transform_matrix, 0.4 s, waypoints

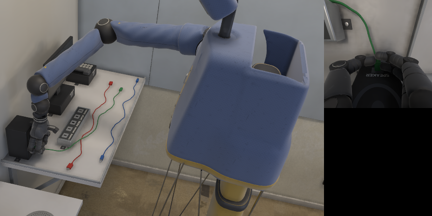R 778 24 34, 5 2 -100, -5 100 1, 3, tips 0 -17 160, 15 1 159, -15 16 161. Base. Camera 25 1228 1289, 14 -81 -57, -96 -25 13
matrix: -0.997 -0.047 0.055 0.778 -0.046 0.999 0.017 0.024 -0.056 0.014 -0.998 0.034; gripper: 0.003; thumb: 0.000 -0.017 0.160; index: 0.015 0.001 0.159; middle: -0.015 0.016 0.161
base: 0.000 0.000 0.000

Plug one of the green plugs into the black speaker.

matrix: -0.997 -0.047 0.054 0.784 -0.047 0.999 0.017 0.025 -0.054 0.014 -0.998 0.034; gripper: 0.000; thumb: 0.000 0.007 0.144; index: 0.015 -0.015 0.149; middle: -0.015 -0.006 0.149
